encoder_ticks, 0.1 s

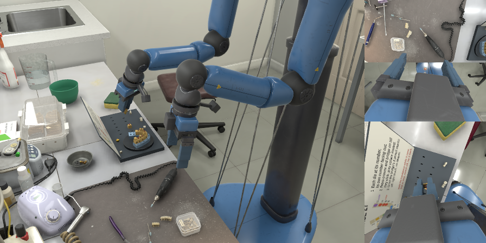R joints -6 4 93 -24 -88 69, 498 -261 98, 18 -39 -91, -90 -43 1, 13. L joints -8 4 109 0 -102 -3, 482 157 164, 17 -3 -98, -19 -98 0, 94. Torso joints 754. Base. Camera 795 811 716, -38 -76 -53, -89 45 -1
1978,2090,3110,1778,1041,2835,13,1957,2089,3284,2053,885,2016,94,754,0,0,2048

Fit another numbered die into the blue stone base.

1932,2058,3146,1814,1105,2667,9,1956,2089,3284,2053,886,2016,94,754,0,0,2048
